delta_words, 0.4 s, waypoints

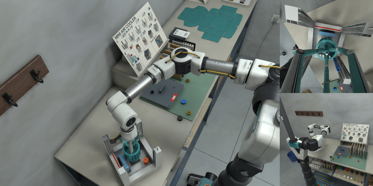R -118 1047 507, -2 100 3, -16 -4 99, 17, tips 0 -14 198, 14 8 199, -12 8 199. Base. Camera 1217, -5 78 63, 100 7 0

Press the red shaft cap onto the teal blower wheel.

R right 2 up 18 away 1 tipaway 0 open 21t500487501i510506500m488506500 B500500500
